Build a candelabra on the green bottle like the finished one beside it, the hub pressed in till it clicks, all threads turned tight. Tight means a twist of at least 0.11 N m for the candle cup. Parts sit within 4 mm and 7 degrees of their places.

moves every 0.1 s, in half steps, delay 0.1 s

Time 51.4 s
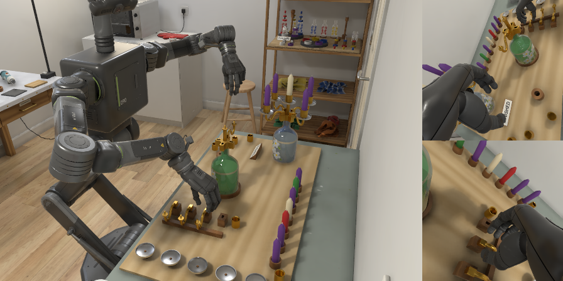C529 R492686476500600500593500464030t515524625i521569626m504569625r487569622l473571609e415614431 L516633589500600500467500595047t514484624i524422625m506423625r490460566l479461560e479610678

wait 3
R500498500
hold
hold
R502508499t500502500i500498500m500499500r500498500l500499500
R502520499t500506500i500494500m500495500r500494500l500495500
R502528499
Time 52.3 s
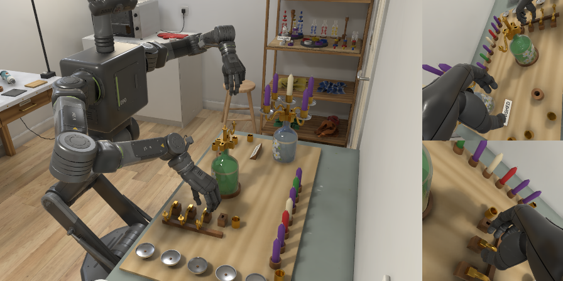C529 R492687477500600500593500464028t515525625i521568626m504568625r487568622l473571609e416615431 L516633589500600500467500595047t514484624i524422625m506423625r490460566l479461560e479610678

R502526499500502497500t500505500i500494500m500495500r500494500l500495500
R500520500t499505500i500494500m500495500r500494500l500495500
R498512501i500494500m500495500r500494500l500495500
R497506500t500505500i500494500m500494500r500494499l500495500
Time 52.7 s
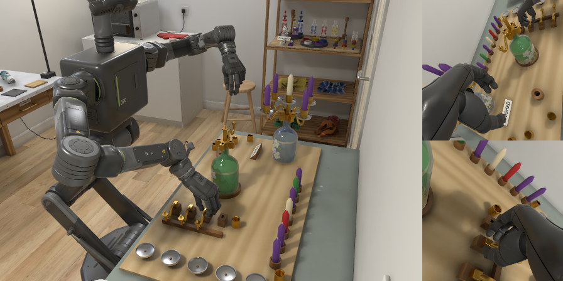C529 R492692476501600500593499464014t515532625i521560626m504562626r487560622l472564609e416618432 L516633589500600500467500595047t514484624i524422625m506423625r490460566l479461560e479610678

R499502498t500505500i500494500m500494500r500494499l500494500
Rt500501500i500499500m500494500r500494500l500494500
Rt500500499m500494499r501500500l500494500
Rt501509497i500494498m500499499r501499500l500494500
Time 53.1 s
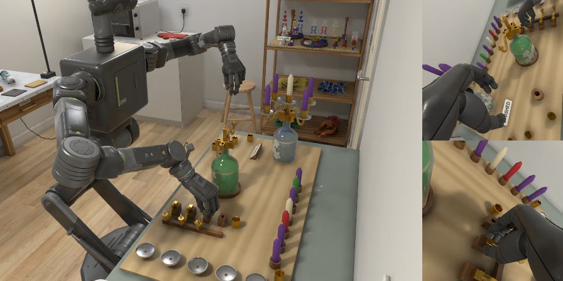C529 R492693476501600500593499464009t515533625i521557626m504555626r487554622l472557609e416618432 L516633589500600500467500595047t514484624i524422625m506423625r490460566l479461560e479610678

Rt501519494i499489496m501498498r501497499
Rt502521493i499488496m501498498r500498499
R498496501m500496498r500497499
R498490501t501519494i499487496m500496498
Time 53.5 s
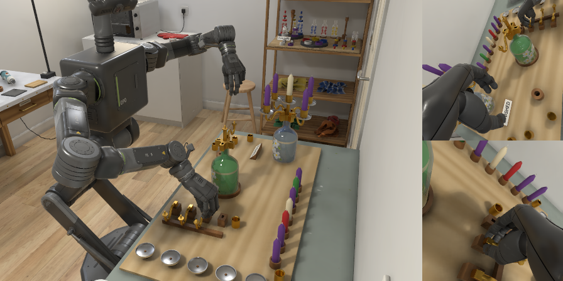C529 R492693476501600500593499464006t516535624i521557626m504555625r488554622l472552609e416618432 L516633589500600500467500595047t514484624i524422625m506423625r490460566l479461560e479610678

R500480500t501518494i499487495e500486497
R500468500e499478496
R500456503500494500500
R507436518500472500500
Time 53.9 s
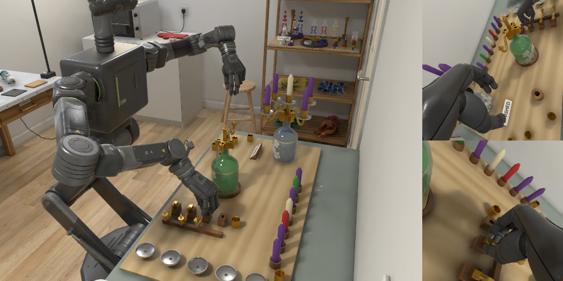C529 R492689477501600500593499464006t515535625i521557626m504555625r488554622l472552609e416615431 L516633588500600500467500595047t514484624i524422625m506423625r490460566l479461560e479610678

R519418537500444500500t501519493i499487495r500496498
R534406555498422501500t501522492i499485494m500496498
R551402564498410501500t501525490i499483494m500495498e533428511
R561402564500410500500e551422522
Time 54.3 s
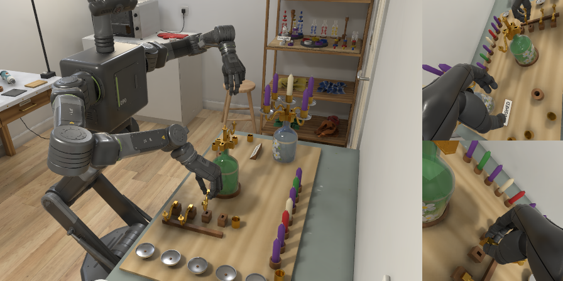C529 R497673484500600500600500503006t515535625i521557626m504555625r487554622l472552609e418604431 L516633588500600500467500595047t514484624i524422625m506423625r490460566l479461560e479610678

R564408555500416500500i499483493m501495498r501496498e556432528
R563410554500418500500e564458534
R562408560502418499500
R555410569502416499500
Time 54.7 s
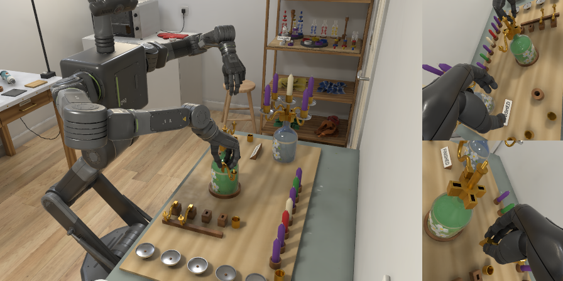C529 R508657495500600499586501551005t515535625i522556626m504554625r487554622l472552609e427595436 L516633589500600500467500595047t514484624i524422625m506423625r490460566l479461560e479610678

R537422582502420499500
R517444583502428499500
R497472569502446499500
R484492546502464499500e529502525
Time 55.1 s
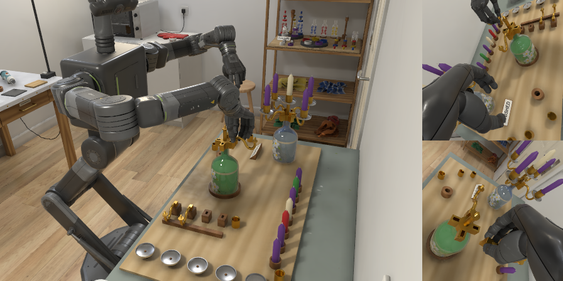C529 R517642512500600500543500590005t515535625i522556626m504554625r487554622l472552609e445596448 L516633589500600500467500595047t514484624i524422625m506423625r490460566l479461560e479610678

R483502523500482500500e512500511
R489500509500492500500e503502503
Re501502502
hold
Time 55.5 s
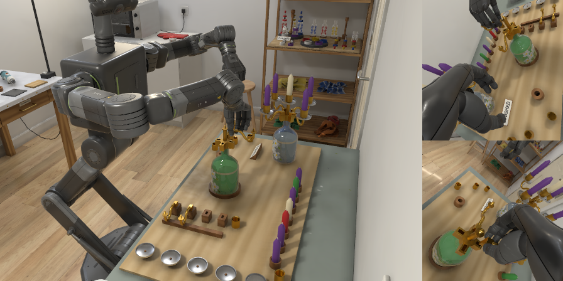C529 R515642517500600500531500595005t515535625i522556626m504554625r487554622l472552609e446597449 L516633589500600500467500595047t514484624i524422625m506423625r490460566l479461560e479610678

hold
hold
hold
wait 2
R496498498
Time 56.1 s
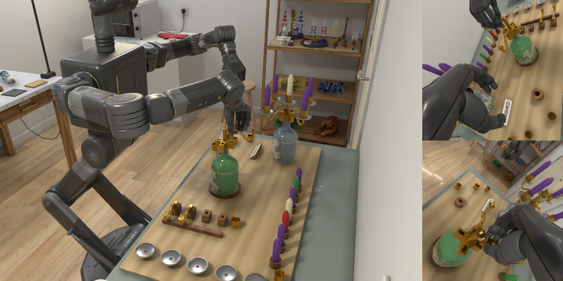C529 R515642517500600500531500595005t515535625i522556626m504554625r487554622l472552609e446596449 L516633589500600500467500595047t514484624i524422625m506423625r490460566l479461560e479610678

R495498497
hold
hold
Rt500525490m500497498
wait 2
R497500500502502499500
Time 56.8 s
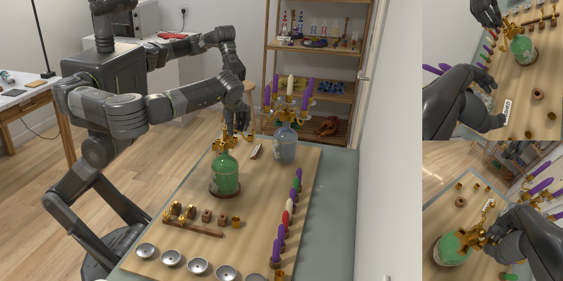C529 R514642516500600500531500595005t515535625i522556626m504555625r487554622l472552609e446596449 L516633589500600500467500595047t514484624i524422625m506423625r490460566l479461560e479610678

R498502501502504499500
R498504501502506499500
R498502501502506499500
R497502500
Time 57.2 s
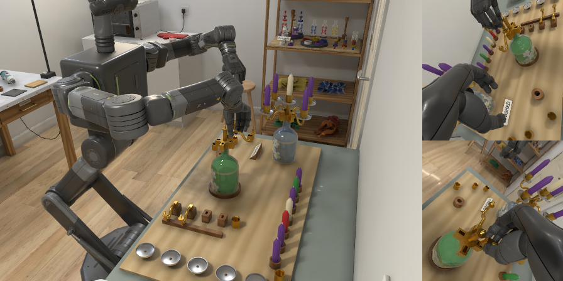C529 R515643517501600501534499594005t515535625i522556626m504555625r487554622l472552609e445597449 L516633589500600500467500595047t514484624i524422625m506423625r490460566l479461560e479610678

R499504498
R499506498
R499508498
R496508498
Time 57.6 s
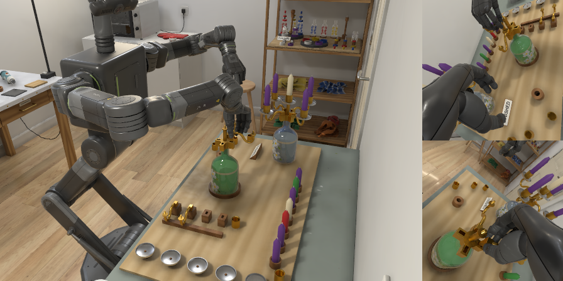C529 R515645517501600501535498594005t515535625i522556626m504555625r487554622l472552609e445598449 L516633589500600500467500595047t514484624i524422625m506423625r490460566l479461560e479610678

R496508498
R496508498
R497508500
R497508500
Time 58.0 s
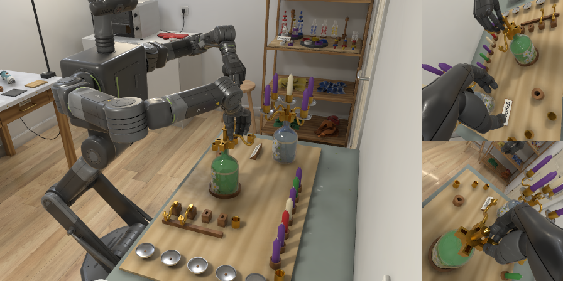C529 R515647517501600501535498594005t515535625i522556626m504555625r487554622l472552609e445599448 L516633589500600500467500595047t514484624i524422625m506423625r490460566l479461560e479610678

R497506500t499525490i498483493m500497499r501494497
R496508498
R496506498
R499504498
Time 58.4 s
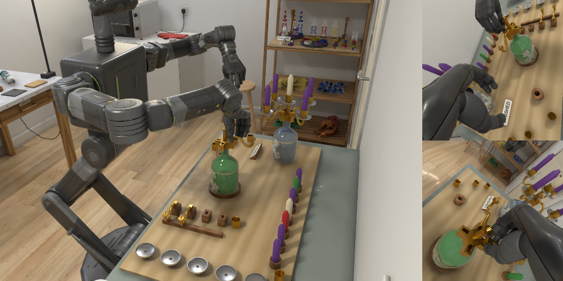C529 R514649517501600501535499594005t515535625i520556626m503555625r488554621l472552609e445600448 L516633589500600500467500595047t514484624i524422625m506423625r490460566l479461560e479610678

hold
R499498498
hold
Rt500523491i500485494r501496498
Rt500510497i500493498m500499500r500498499
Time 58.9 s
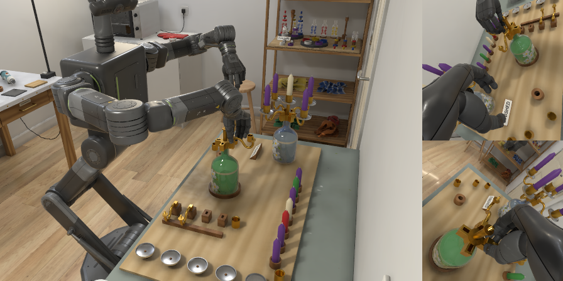C529 R515649517501600501535499594005t515535625i520556626m503555625r488554621l472552609e446600448 L516633589500600500467500595047t514484624i524422625m506423625r490460566l479461560e479610678

R499496498t500499500i499500500m500501500r499500500
Ri499501500r500501500l500501500
Rt500499500i500502500m500502500r500502500l500502500
R496492498t500499500i500502500m500502500r500503500l500503500
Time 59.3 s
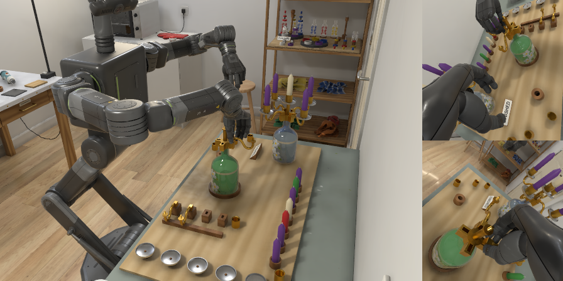C529 R515649517501600501535498594009t515533625i520558627m503556625r487555622l472552609e446600448 L516633589500600500467500595047t514484624i524422625m506423625r490460566l479461560e479610678

R496486498t500497500i500504500m500504500r500504500l500505500
R496478498t500492499i500509499m500509500r500510500l499513500
R496472498t500491499i501510499m500511500r500512500l500515500
R498458489500518500500t500494499i501507499e485464492
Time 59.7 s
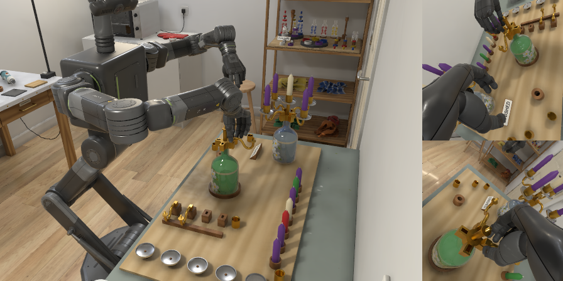C529 R515646517501600501535498594021t515528625i520565626m503563625r487563622l472562610e445599448 L516633589500600500467500595047t514484624i524422625m506423625r490460566l479461560e479610678

R502442472500542500500t500498500m501505500l501507500
R492448446500560500500
R480470425500568500500
R456508413497576500500
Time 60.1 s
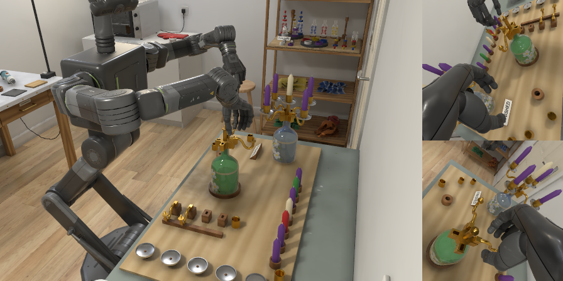C529 R514637510501600501561499580030t515524624i521569625m504570625r487570622l472571610e436589442 L516633589500600500467500595047t514484624i524422625m506423625r490460566l479461560e479610678

R434544415498584501500
R420574429500584500500
R416588443500582500500
R418596455500576500500
